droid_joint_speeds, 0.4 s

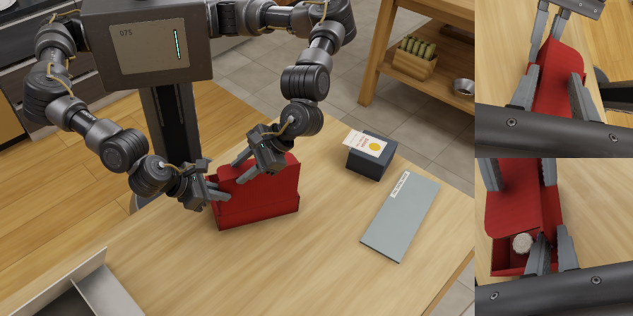R joints 99 -1 -113 58 -22 44 -98, 615 146 162, -14 75 -64, 99 15 -4, 10. L joints 113 37 -116 82 -45 50 -104, 598 189 218, -8 -66 -75, -97 -13 22, 37. Torso joints 657. Base. Camera 1230 106 938, -68 9 -73, 16 99 -3

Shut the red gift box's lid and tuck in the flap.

[0.00, 0.00, 0.00, 0.00, 0.00, 0.01, -0.01, 0.54, 0.00, -0.01, 0.00, -0.01, 0.00, 0.02, 0.00, 0.67, 0.000, 0.000, 0.000, 0.000]
